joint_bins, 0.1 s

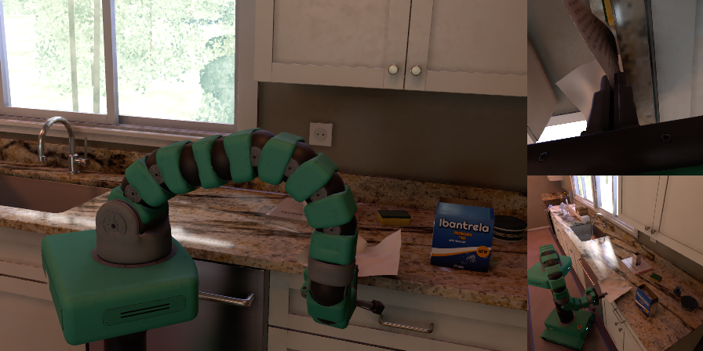R joints 45 25 0 27 91 30 85, 563 -99 10, 73 68 -2, 0 -4 -100, 2. Torso joints 421. Camera -260 -1191 619, 44 86 -26, 89 -45 3

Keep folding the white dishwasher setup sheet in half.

127 127 128 128 128 128 120 0 128
